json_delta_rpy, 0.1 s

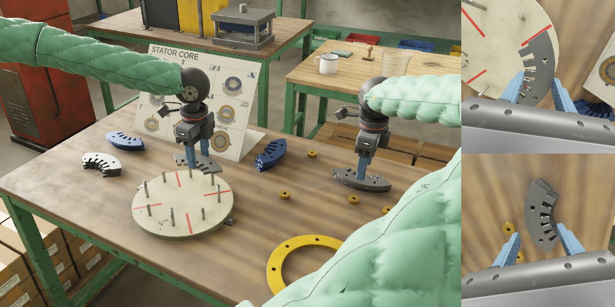R 939 -296 70, 0 0 -100, 100 -5 0, 66. L 771 106 95, 1 0 -100, 100 -8 1, 49. Base. Camera 50 -356 677, 74 38 -56, 43 -90 -3

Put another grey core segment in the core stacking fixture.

{"right": {"position": {"x": -0.7, "y": 0.5, "z": -9.2}}, "left": {"position": {"x": -0.5, "y": 0.1, "z": -9.1}, "grip": 0.35}}
